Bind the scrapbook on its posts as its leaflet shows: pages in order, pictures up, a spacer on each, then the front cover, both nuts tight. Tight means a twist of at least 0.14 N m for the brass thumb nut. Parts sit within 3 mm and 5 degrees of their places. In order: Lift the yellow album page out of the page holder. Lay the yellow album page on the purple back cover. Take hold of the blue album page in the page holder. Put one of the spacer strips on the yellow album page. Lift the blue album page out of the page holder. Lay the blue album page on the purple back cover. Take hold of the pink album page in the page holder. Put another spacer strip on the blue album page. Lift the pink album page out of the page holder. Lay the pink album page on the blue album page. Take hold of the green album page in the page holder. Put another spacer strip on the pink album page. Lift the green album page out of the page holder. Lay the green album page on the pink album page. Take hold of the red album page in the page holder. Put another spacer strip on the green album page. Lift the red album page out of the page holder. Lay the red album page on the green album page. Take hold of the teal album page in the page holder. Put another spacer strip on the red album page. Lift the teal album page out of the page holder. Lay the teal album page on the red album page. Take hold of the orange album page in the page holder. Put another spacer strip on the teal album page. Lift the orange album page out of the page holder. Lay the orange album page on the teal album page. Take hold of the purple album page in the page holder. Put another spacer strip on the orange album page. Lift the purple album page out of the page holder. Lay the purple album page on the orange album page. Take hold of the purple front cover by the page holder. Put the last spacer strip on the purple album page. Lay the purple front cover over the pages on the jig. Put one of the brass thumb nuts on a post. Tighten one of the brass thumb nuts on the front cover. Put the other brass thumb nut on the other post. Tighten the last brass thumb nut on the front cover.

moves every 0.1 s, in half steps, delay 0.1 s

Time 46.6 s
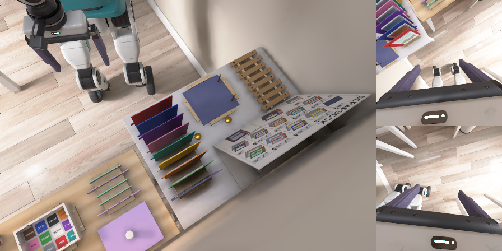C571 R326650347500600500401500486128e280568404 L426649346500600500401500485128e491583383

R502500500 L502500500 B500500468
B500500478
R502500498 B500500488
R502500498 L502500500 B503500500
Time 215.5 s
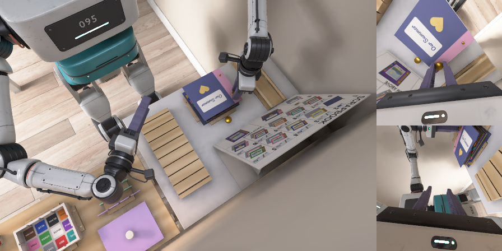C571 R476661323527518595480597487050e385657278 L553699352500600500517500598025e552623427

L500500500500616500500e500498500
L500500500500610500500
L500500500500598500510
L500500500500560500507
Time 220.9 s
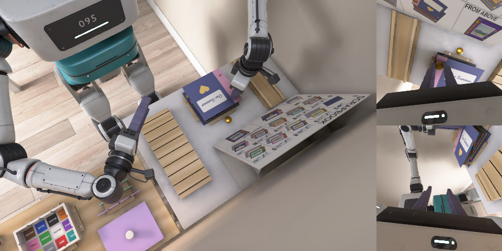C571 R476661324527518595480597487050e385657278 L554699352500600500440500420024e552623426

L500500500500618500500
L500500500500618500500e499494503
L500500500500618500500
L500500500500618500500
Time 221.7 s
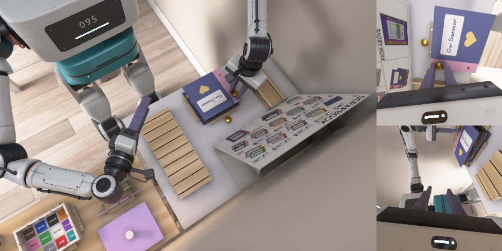C571 R476661324527518595480597487050e385657278 L553700352500600500434500576024e552623426

L500500500500618500500
L500500500500618500500e500500500
L500500500500618500500
L500500500500618500500
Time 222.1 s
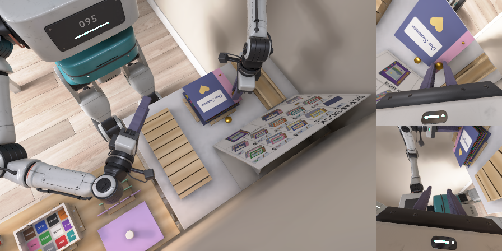C571 R476661324527518595480597487050e385657278 L553700352500600500517500598024e552624427

L500500500500616500500e499494498
L500500500500610500500
L500500500500598500510
L500500500500560500508
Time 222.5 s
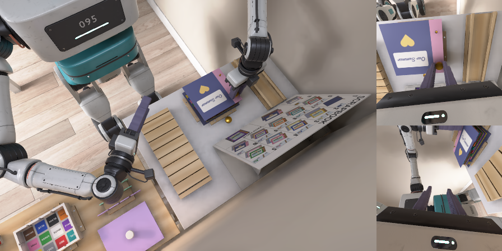C571 R476662324527518595480597487050e385657278 L553700352500600500586500551024e552623427

hold
hold
hold
L500500500500500500500
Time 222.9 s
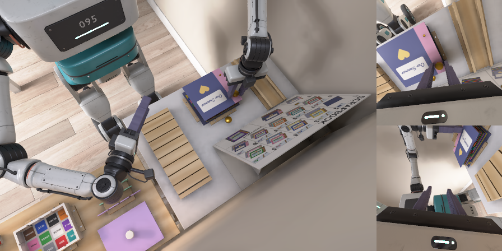C571 R476661324527518595480597487050e385657278 L553700352500600500596500526032e552624427

hold
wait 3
L500500500500458500500
L500500500500414500500
L500500500500394500500e500498500
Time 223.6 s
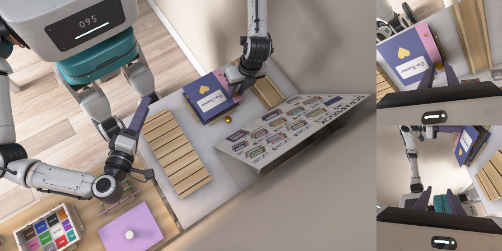C571 R476661324527518595480597487050e385657278 L553700352500600500593500538032e552624427

L500502500500386500500
L500500500500382500500
L500500500500382500500e500498500
L501500502500382500500
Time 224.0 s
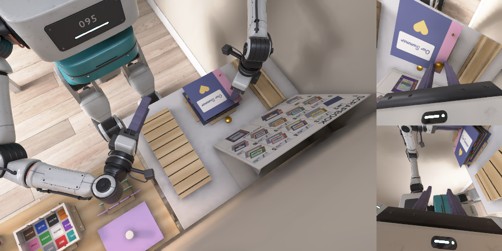C571 R476661323527518595480597487050e385657278 L553700352500600500533500594032e552624427

L500500500500382500500
L500500500500382500500e500498500
L500500500500382500500
L500500500500382500500e499492498
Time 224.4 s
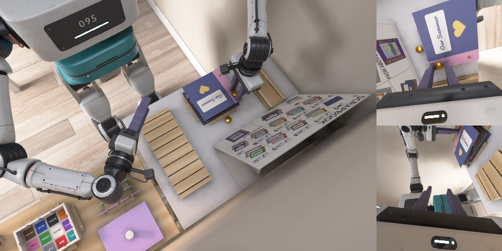C571 R476661324527518595480597487050e385657278 L554700352500600500448500585032e552624427

L500502500501382502500
L499498498500382500500
L500500500500382500500
L500500500500384500500e500498500
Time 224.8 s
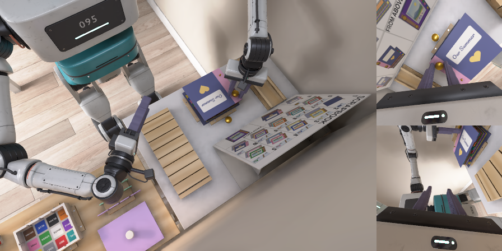C571 R476661324527518595480597487050e385657278 L554700352500600500401500513032e552623426

L501500502501382502500
L500500500500382500500
L500502500500382500500e500496500
L500500500500382500500
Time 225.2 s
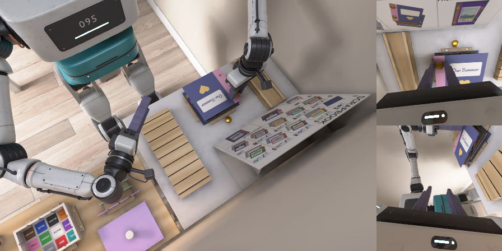C571 R476661324527518595480597487050e385657278 L554700352500600500427500431032e552623426

L500498500500382500500
L500500500500382500500
L500500500500382500500e500498504
L500500500500382500500
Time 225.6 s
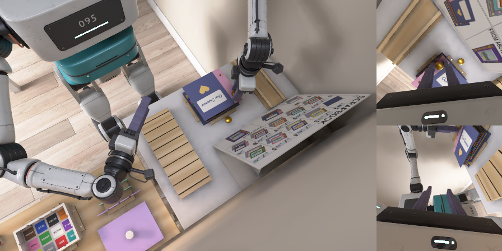C571 R476661323527518595480597487050e385657278 L554700352500600500508500400032e552623426

L500500500500384500500
L500500500500390500500e500498504
L500500500500402500480
L500500500499442498500
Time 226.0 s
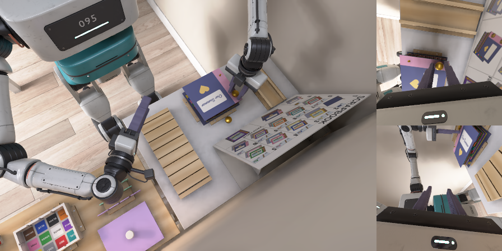C571 R476661324527518595480597487050e385657278 L554700352500600500581500441032e552623426

L500500500499480498500
hold
hold
hold
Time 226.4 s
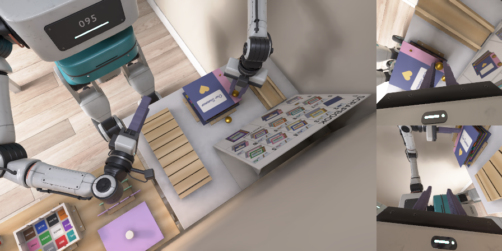C571 R476661324527518595480597487050e385657278 L554700352501600500594500465025e552623427

L500500500501508502500
L500500500501542502500
L500500500500580500500e499494498
L500500500500604500500
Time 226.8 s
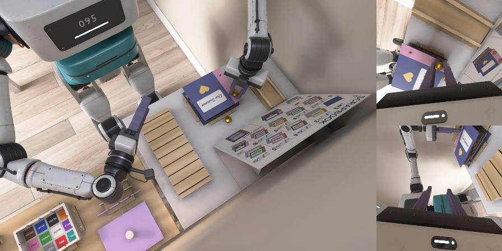C571 R476661324527518595480597487050e385657278 L554700352500600500588500452024e552623426

L500500500500614500500
L500500500500618500500
L498500501500618500500e500498500
L498500501500618500500
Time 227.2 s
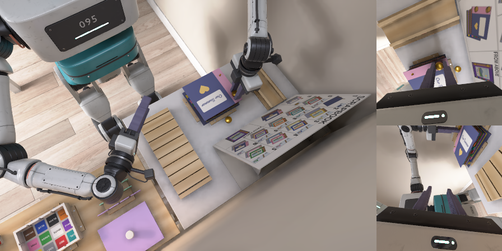C571 R476661324527518595480597487050e385657278 L554700352500600500524500403024e552623427

L498500501500618500500
L500500500501618502500
L500500500500618500500e499494498
L500500500500618500500
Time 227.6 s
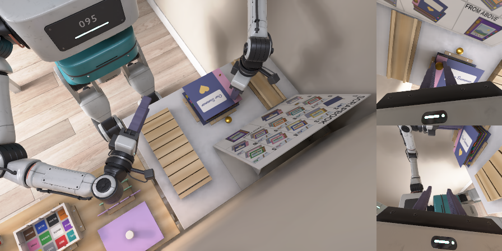C571 R476661323527518595480597487050e385657278 L554700352500600500440500420024e552623427

L500500500500618500500
L500500500500618500500
L501500502500618500500
L501500502500618500500e500496500
